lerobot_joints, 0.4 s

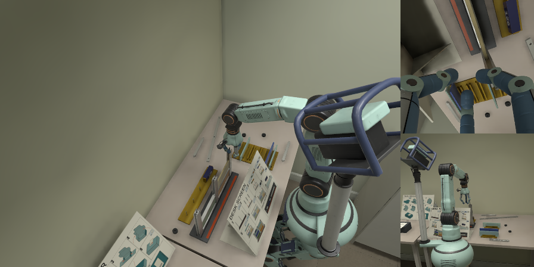R joints 15 -3 112 2 64 47, 347 -91 273, -4 0 -100, 46 -89 -2, 27, tips 0 -22 146, 18 11 146, -19 11 147. Torso joints 224. Base. Camera 213 721 1266, 24 -65 -72, -96 -27 -8
{"j1.pos": 14.8, "j2.pos": -3.1, "j3.pos": 111.9, "j4.pos": 2.3, "j5.pos": 63.6, "j6.pos": 46.6, "grip.pos": 19, "thumb_x.pos": 0.0, "thumb_y.pos": -21.9, "thumb_z.pos": 146.3, "index_x.pos": 17.9, "index_y.pos": 11.0, "index_z.pos": 146.1, "middle_x.pos": -18.6, "middle_y.pos": 10.8, "middle_z.pos": 146.5, "t1.pos": 224.4, "forward.pos": 0.0, "left.pos": 0.0, "turn_left.pos": 0.0}

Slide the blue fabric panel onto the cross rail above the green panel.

{"j1.pos": 18.5, "j2.pos": -5.3, "j3.pos": 113.2, "j4.pos": 2.6, "j5.pos": 64.4, "j6.pos": 59.7, "grip.pos": 19, "thumb_x.pos": 0.0, "thumb_y.pos": -21.7, "thumb_z.pos": 146.2, "index_x.pos": 18.2, "index_y.pos": 11.1, "index_z.pos": 146.2, "middle_x.pos": -18.1, "middle_y.pos": 10.9, "middle_z.pos": 146.1, "t1.pos": 224.4, "forward.pos": 0.0, "left.pos": 0.0, "turn_left.pos": 0.0}
